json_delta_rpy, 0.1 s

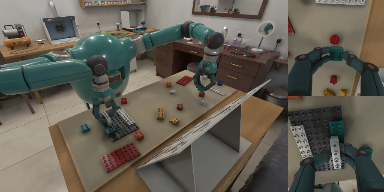R 410 -175 906, 1 -4 -100, -10 -99 4, 1, tips 0 -10 144, 12 7 145, -12 9 145. L 539 323 933, -3 0 -100, 100 -3 -3, 25, tips 0 22 145, 12 -20 146, -12 -21 146. Base. Camera 886 -332 1334, -66 50 -56, 62 79 -2

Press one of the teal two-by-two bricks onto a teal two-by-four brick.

{"right": {"position": {"x": 0.0, "y": 0.0, "z": 6.2}, "grip": 0.26, "thumb": {"thumb_x": 0.0, "thumb_y": -9.4, "thumb_z": 0.5}, "index": {"index_x": 0.0, "index_y": 11.9, "index_z": -0.3}, "middle": {"middle_x": 0.0, "middle_y": 10.3, "middle_z": 0.2}}, "left": {"position": {"x": -4.2, "y": -27.7, "z": 0.1}, "rotation": {"roll": -0.3, "pitch": -0.1, "yaw": -4.7}, "grip": 0.08}}
